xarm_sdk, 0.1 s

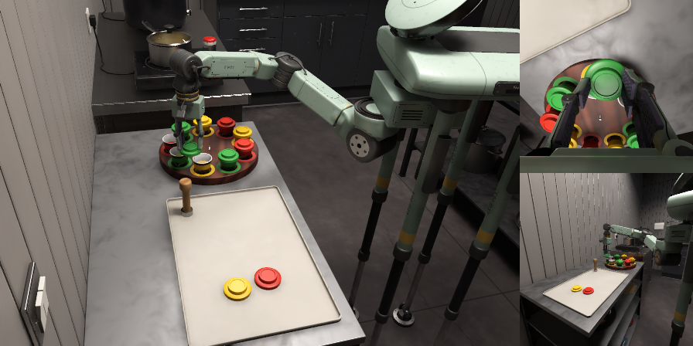R 756 -52 950, -1 1 -100, 98 -18 -1, 45. Base. Camera 626 1120 1657, -6 -82 -57, -100 4 5
arm.set_servo_cartesian([755.7, -52.0, 950.0, -179.4, -0.4, 79.9])
arm.set_gripper_position(319)
base.move(0.0, 0.0, 0.0)

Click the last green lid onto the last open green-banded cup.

arm.set_servo_cartesian([783.5, -94.0, 938.7, -179.9, -0.2, 79.8])
arm.set_gripper_position(277)
base.move(0.1, 0.0, 0.0)
